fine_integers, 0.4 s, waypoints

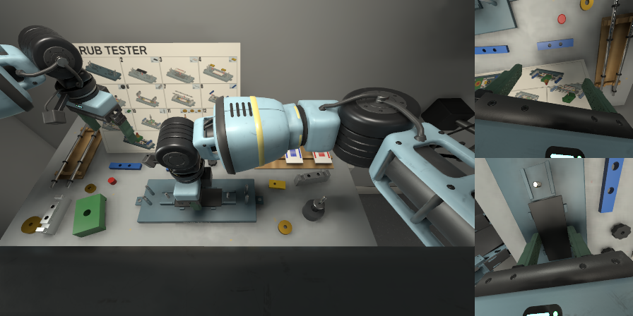R 376 102 34, -3 0 -100, 100 1 -3, 49. L 519 328 120, 0 0 -100, 36 93 0, 110. Base. Head 0 56. Camera 169 0 514, 56 0 -83, 0 -100 0
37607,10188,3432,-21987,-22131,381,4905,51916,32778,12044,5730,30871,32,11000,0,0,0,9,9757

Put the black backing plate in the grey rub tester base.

37465,10188,2833,-22163,-22307,-3,4315,51946,32761,12027,5729,30871,30,11000,-3,17,1,-4,9753
